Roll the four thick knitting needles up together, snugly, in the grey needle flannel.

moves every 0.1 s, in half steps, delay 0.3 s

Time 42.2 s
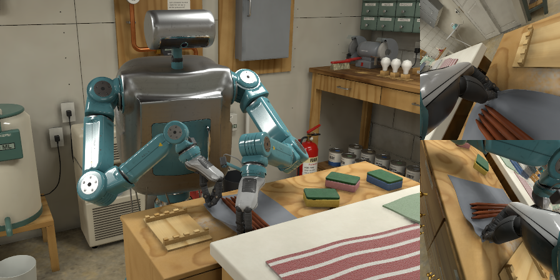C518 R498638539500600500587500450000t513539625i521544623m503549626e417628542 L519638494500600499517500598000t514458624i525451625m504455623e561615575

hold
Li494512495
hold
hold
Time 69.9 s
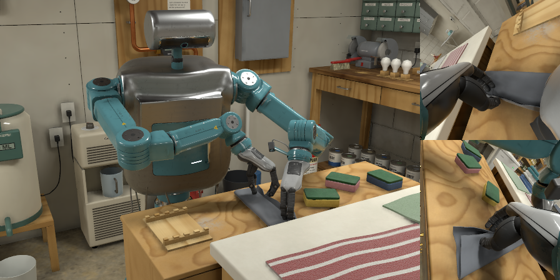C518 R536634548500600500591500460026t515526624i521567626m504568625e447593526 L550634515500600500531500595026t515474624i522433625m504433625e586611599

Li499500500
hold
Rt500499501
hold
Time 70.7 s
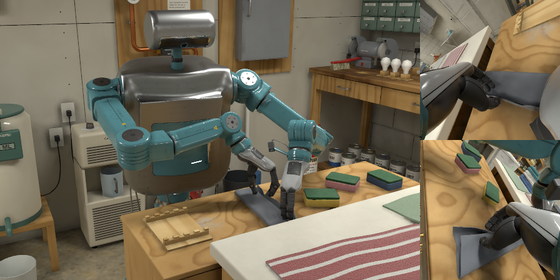C518 R536634548500600500591500460025t515527625i521567626m504568625e447593526 L550634515500600500530500595026t515474624i521433625m504433625e586611599

hold
Rt499498500
hold
Li501499500
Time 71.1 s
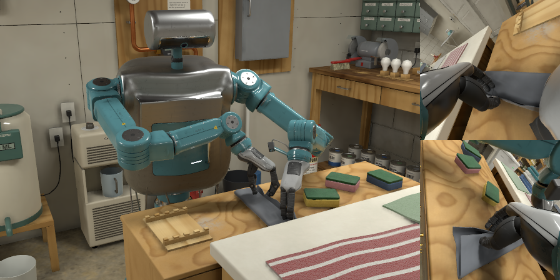C518 R536634548500600500591500460025t515527625i521567626m504568625e447593526 L550634515500600500531500595026t515474624i521433625m504433625e586611599

Rt500499500
hold
Lt501498500i500502500
Rt501500500 Lt501494499i499504499m500502500
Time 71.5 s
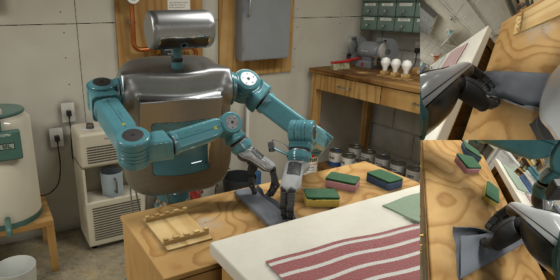C518 R536634548500600500591500460027t514526625i521567626m504568625e447593526 L550634515500600500531500595026t515474624i521433625m504433625e586611599

Li499504499
hold
Lt500499500i500501500
Lt500501501
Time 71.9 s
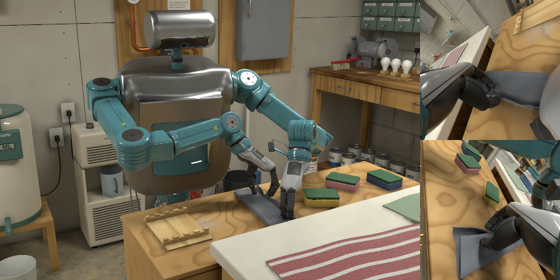C518 R536634548500600500591500460027t515526624i521567626m504568625e447593526 L550634515500600500530500595021t515471624i521435625m504434625e586611599

Lt500502501i500499501
hold
hold
Li500501500m500501500
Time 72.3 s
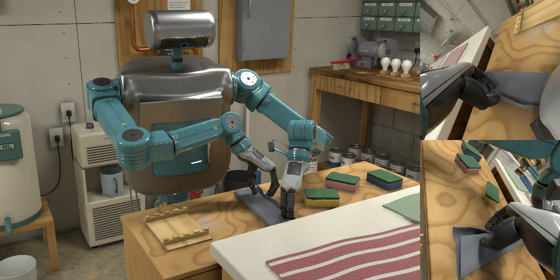C518 R536634548500600500591500460026t515526624i521567626m504568625e447593526 L550634515500600500530500595019t516469624i521436625m504434625e586611599

hold
hold
hold
hold
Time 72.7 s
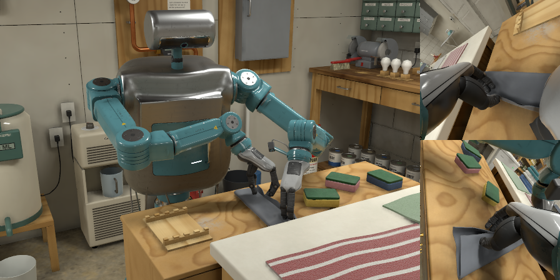C518 R536634548500600500591500460026t515526624i521567626m504568625e447593526 L550634515500600500530500595020t516470624i521436625m504435625e586611599

hold
Rt500500501 Lt500501500
R497498497 L498496499
R490486494e491484490 L493484497
R473478487e474474479 L475476488
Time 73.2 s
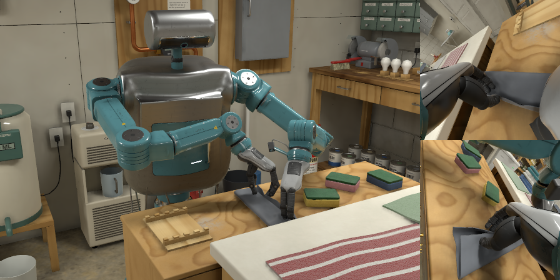C518 R536634548500600500591500460026t515526624i521567626m504568625e447593526 L550634515500600500530500595019t516470624i521436625m504435625e586611599

R448480479e451480472 L448478479
R435492474t500500499e436494472 L435492474
R437510475e435506478 L437510475t500502500i500497500m500498500
R455522482 L455522482m500497500
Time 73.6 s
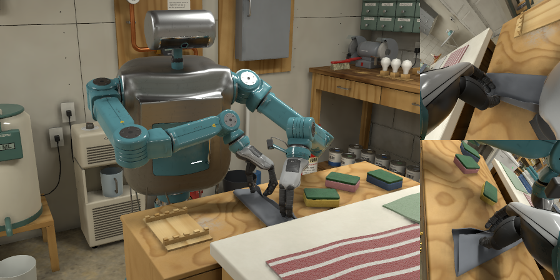C518 R533632547500600499591500460026t515526625i521567626m504568625e445590524 L548632514500600500531500595020t515471624i521436625m504435625e585610596

R478522491 L478522491t500502500i500497500
R498516499 L498516499
R511506504 L511506504
R524502510 L524502510
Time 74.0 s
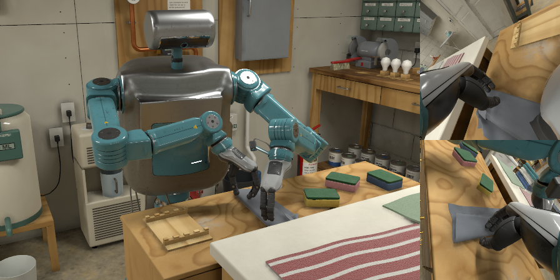C518 R521633542500600499591499459026t515526624i521567626m504568625e433590520 L536633509500600500530499595023t515472624i521434625m504434625e578612588

R535500514 L535500514
R543500517i501501500 L543500517
R544502520i501502500 L543500517
R542502519e543490515 L543500517
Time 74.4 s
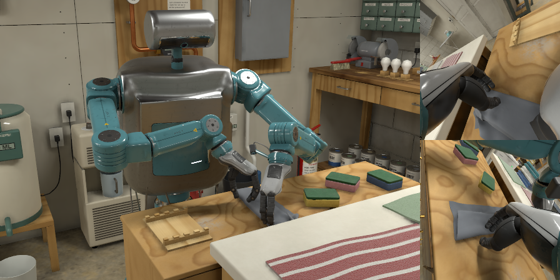C518 R523635543500600499591500460026t515526624i521566626m504568625e434592520 L537634510500600500530500595026t515473624i521433625m504432625e579613590

R542502519i500502500e542482515 L545502518
R543502517e541488516 L545502518
R545502518e541496521 L545502518t499501500
R545502518i500499500e540498523 L543502517t499501501
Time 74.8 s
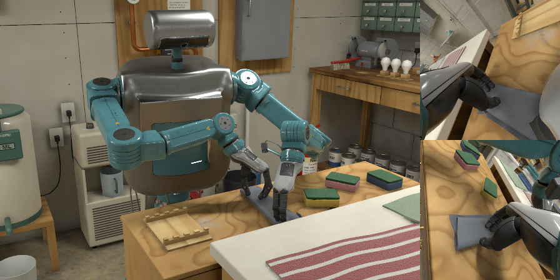C518 R532634546500600500591500459026t515526624i521567625m504567625e443591524 L546634513500600500530500595025t515473624i521433625m504433625e584611596

R545500518 L543500517m500500501
R539500516 L541500516
R533500513m500500501 L535502514t501500500
R522500509 L522502509
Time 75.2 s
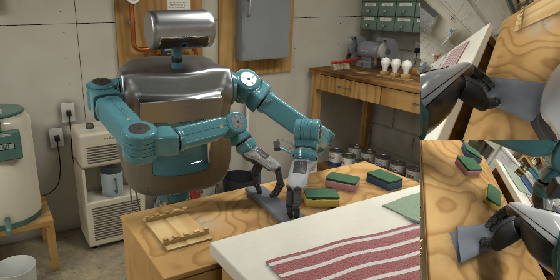C518 R541634550500600500591500459026t515526624i521568625m504567625e452589528 L555634517500600500531500595026t515474624i521433625m504433625e588609603

R511500504 L511502504i500500501
hold
hold
hold
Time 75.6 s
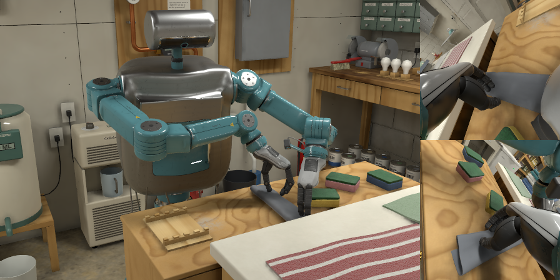C518 R548634553500600500591500460026t515526624i521567625m504567626e459589532 L562634520500600500531500595026t515474625i521433625m504432626e591607607

Li501500500
hold
hold
Li500499500
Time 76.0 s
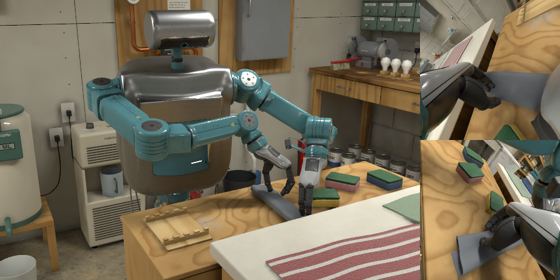C518 R548634553500600500591500460026t515526624i521567625m504567626e459589532 L563634520500600500530500595026t515474625i521433626m504432626e591607608

Rt500500501
hold
R500494500t501494500i500506500m500506499 L500496500t500504500i500494500m500496500
R498482499t501486500i500512500m500511500 L500484500t500510499i499487499m500490499
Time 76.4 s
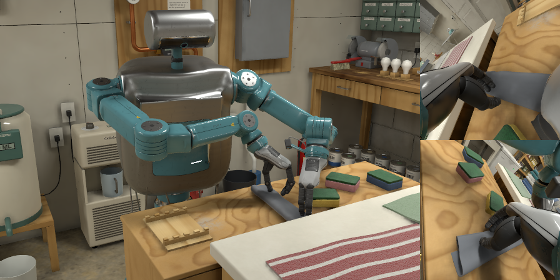C518 R548634553500600500591500460026t515526624i521567625m504567626e459589532 L563634520500600500530500595026t515474625i522433626m504432626e591607608

R493464497t500485500i500512500m500512500 L503466503t500512500i499483499m500488500
R483444493t500492500e489452480 L506450511t500509500i500491500m500491500
R466432488e474432468 L513436522i500498500
R447426481e456420459 L520428536
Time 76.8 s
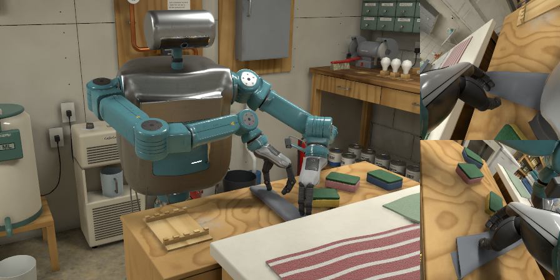C518 R548633553500600500591500460037t516521625i521573625m504573625e459588532 L563633520500600500531500595035t515478625i521427626m504428626e592607607

R430432476t500501500e440418457 L527430550i500502500
R419440472e426424459 L532438560
R414450472e421446466 L536446566
R414458472 L538456567
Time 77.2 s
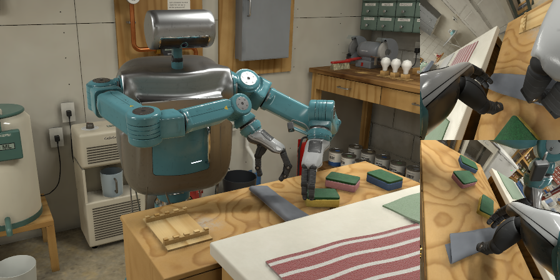C518 R541619550500600499591499460053t515513625i521580625m504580626e454576526 L565620524500600500530500595052t515487625i521418625m504420626e595601609

R424470474 L533468558
R440480478 L527478545
R460490486 L518488531
R483496493 L509496514
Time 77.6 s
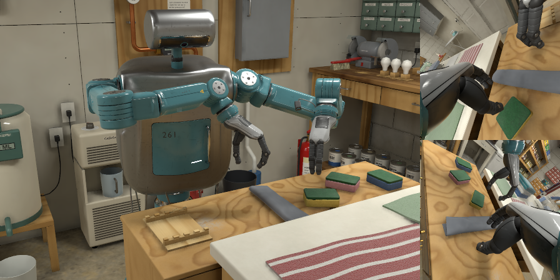C518 R524608545501600499591499460052t515513625i521580625m504580626e437564518 L573608538501600500530500595052t515487625i521420625m504419626e600592622

hold
hold
R500500500
hold
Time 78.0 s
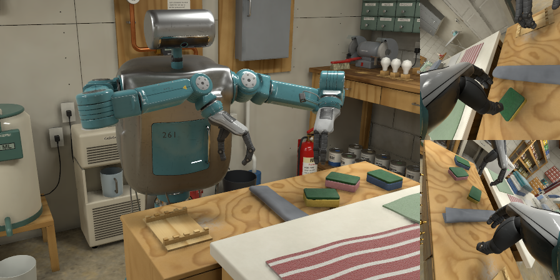C518 R515605542500600499592499460052t515513625i521580625m504580626e428563516 L576605545500600500531500595052t515487625i521420625m504419626e602586631

hold
hold
hold
hold
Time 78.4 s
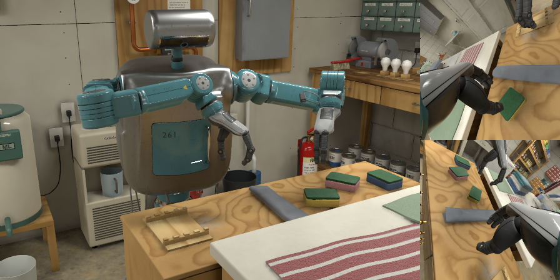C518 R515605542500600499591500460052t515513625i521580625m504580626e428563516 L577605545500600500531500595052t515487625i521420625m504419626e602586630

hold
hold
hold
hold
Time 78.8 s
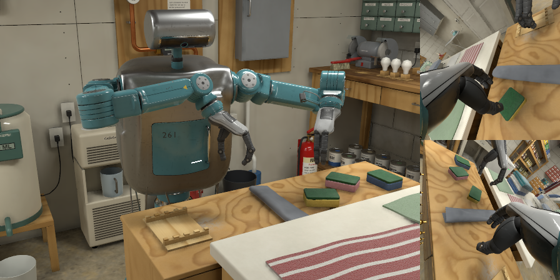C518 R515605542500600499591500460052t515513625i521580625m504580626e428563516 L577605545500600500530500595052t515487625i521420625m504419626e602586630

done
